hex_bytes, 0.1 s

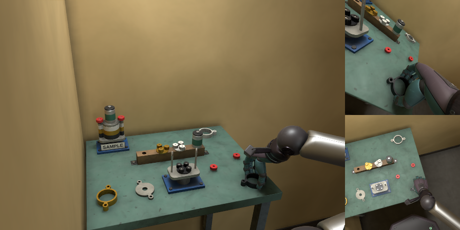R 277 567 723, 0 100 0, -23 0 97, 54, tips 15 12 124, 21 80 125, 4 81 125, -12 76 122, -28 78 109. Base. Camera 585, 1 43 90, 100 -2 0

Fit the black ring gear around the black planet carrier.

7FF7FB7E48008008009BC8008107FF7FB7E87FF8007EC7FE8008008007FF7F4803800800800
